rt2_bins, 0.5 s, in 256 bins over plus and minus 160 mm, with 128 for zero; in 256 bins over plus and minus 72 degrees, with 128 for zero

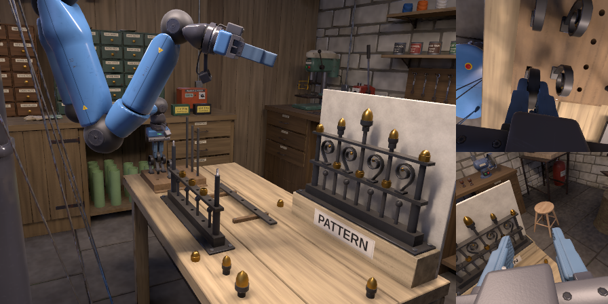R 491 -495 576, 79 -54 -29, -56 -83 0, 54. L 463 309 154, 1 17 -98, 100 -3 1, 14. Base. Camera 28 -1182 573, 45 85 -25, 89 -46 3

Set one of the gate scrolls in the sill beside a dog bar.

0 128 128 128 128 128 128 109 153 61 192 127 128 80 255 128 128 128
